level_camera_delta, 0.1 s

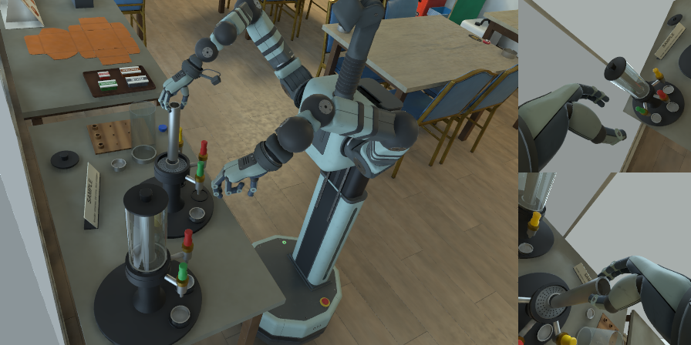R -143 753 1096, 0 100 -1, -88 -1 -48, 28, tips 12 19 104, 19 59 105, 5 61 105, -8 37 46. L 50 653 656, 1 100 1, 99 -1 12, 55, tips 13 -5 104, 20 -73 105, 6 -73 106, -8 -34 55. Base. Camera 1939, 10 66 74, 99 -16 0

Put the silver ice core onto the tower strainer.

R499501499500500500485t501515496i499493498m500491497r500500500 L500500500500500500501t500500500i500500500m500500500r500500500 B500500500
